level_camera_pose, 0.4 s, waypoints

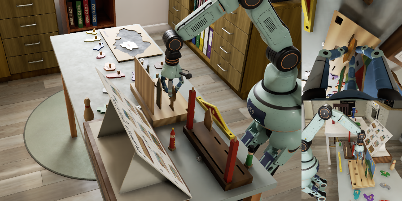R 98 885 1325, 2 100 1, -94 2 -35, 22, tips 0 -19 146, 17 10 147, -17 10 147. Base. Camera 1878, 0 58 82, 100 -1 0
R524721581502600501406502465022t500500500i500500500m500500500 B500500500

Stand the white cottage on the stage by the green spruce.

R525712581502600501406502465022i499500500
